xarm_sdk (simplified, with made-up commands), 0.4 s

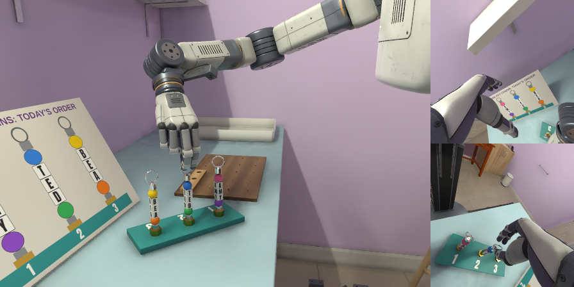R 475 -50 157, 0 0 -100, -52 85 0, 17, tips 15 32 125, 23 63 126, 6 65 125, -10 40 66, -22 39 59. L 625 -19 495, 0 0 -100, -100 0 0, 96, tips 15 12 123, 21 -106 124, 4 -106 125, -13 -107 122, -28 -104 102. Camera 281 565 364, 21 -94 -26, -98 -21 -2
right.set_servo_cartesian([475.3, -49.9, 156.8, -179.9, 0.2, -148.4])
right.set_gripper_position(154)
right.move_thumb(14.9, 31.5, 124.8)
right.move_index(23.3, 63.0, 125.7)
right.move_middle(6.1, 64.7, 125.2)
right.move_ring(-9.8, 39.9, 65.7)
right.move_little(-21.6, 39.4, 59.2)
left.set_servo_cartesian([624.8, -18.7, 495.2, 180.0, 0.0, -90.0])
left.set_gripper_position(850)
left.move_thumb(15.1, 12.0, 123.1)
left.move_index(21.1, -105.7, 124.2)
left.move_middle(4.0, -106.2, 125.3)
left.move_ring(-12.5, -106.9, 121.5)
left.move_little(-28.1, -104.4, 102.2)

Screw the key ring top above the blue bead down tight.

right.set_servo_cartesian([475.0, -50.5, 144.1, -179.9, 0.2, -148.3])
right.set_gripper_position(64)
right.move_thumb(15.1, 35.8, 123.9)
right.move_index(23.3, 58.8, 124.9)
right.move_middle(6.1, 59.4, 125.2)
right.move_ring(-9.9, 39.8, 65.7)
right.move_little(-21.4, 39.5, 59.3)
left.set_servo_cartesian([624.7, -18.9, 495.0, 180.0, 0.0, -90.0])
